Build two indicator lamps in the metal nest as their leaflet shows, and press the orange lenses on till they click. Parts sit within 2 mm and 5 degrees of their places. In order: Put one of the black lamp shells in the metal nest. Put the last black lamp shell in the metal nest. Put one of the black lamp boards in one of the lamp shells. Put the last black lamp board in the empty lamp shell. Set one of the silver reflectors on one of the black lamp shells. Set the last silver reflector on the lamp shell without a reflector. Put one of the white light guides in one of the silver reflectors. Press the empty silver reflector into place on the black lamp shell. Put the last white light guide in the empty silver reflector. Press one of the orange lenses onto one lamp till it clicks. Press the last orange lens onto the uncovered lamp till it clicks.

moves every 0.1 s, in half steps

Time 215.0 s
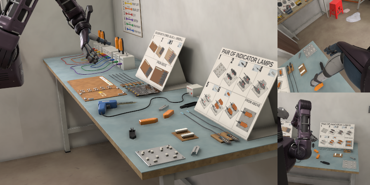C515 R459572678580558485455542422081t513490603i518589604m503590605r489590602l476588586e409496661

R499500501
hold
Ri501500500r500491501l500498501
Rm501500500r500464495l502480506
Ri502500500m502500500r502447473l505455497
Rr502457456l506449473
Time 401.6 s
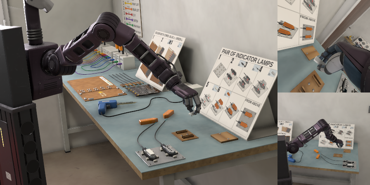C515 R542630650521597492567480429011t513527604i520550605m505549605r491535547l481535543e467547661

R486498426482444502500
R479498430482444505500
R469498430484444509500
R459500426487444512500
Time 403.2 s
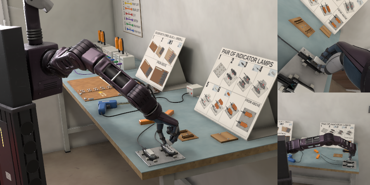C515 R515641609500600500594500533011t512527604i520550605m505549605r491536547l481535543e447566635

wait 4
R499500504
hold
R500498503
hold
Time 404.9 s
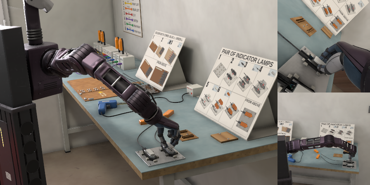C515 R516644609503600501593497537011t512527604i520550605m505549605r491536547l481535543e447570634

R499506504
R500506503
R499504501
hold
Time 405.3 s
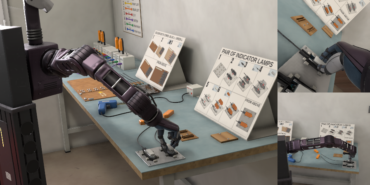C515 R516646609503600501593497537011t512527604i520550605m505549605r491536547l481535543e448571634

R499500504
R500500503
R500500503
hold
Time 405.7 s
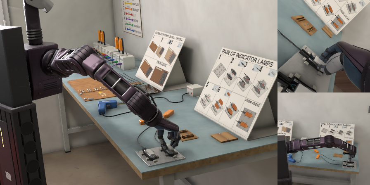C515 R515646609503600501593497537011t512527604i520550605m505549605r491536547l481535543e448571634

hold
Rt501507498i499496498m500496498
R500498503t500501500i500500501m500499500
R500496503t500498500i500503500m500502500
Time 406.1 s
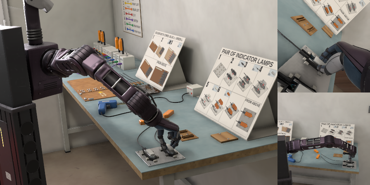C515 R516646609503600501593497537013t512525604i520551606m505550605r491536547l481535543e448571634

R499492504t500496500i500504500m500505500
R502476507t500490500i500511500m500513500r500500501l500500501
R504458514497498497500t500484500i500518500m500519500r500497503l501498504
R513448536489488488500t500488500i500514500m500515500r500499504l501499503
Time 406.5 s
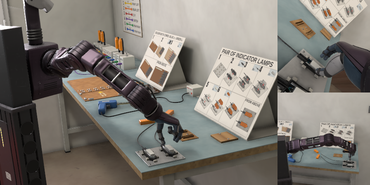C515 R516641610504600500593496538033t512516605i520561606m505562606r491535548l481534544e446567634

R525444560480478480500r500498504l501499505e467456500
R530452583471472472500m500502500r500500505
R531468597468468466500i500501500l501499503
R526482609470464465500l500500501
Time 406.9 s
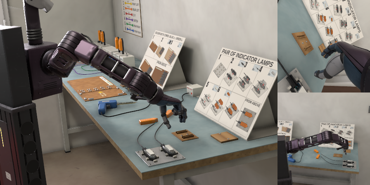C515 R524631629529594482579487560048t512509604i520569605m505570605r491534554l482533549e439558634

R519490616471460469500r500500502l500500501
R509496616475454480500
R499498609477448493500
R486500603479444503500
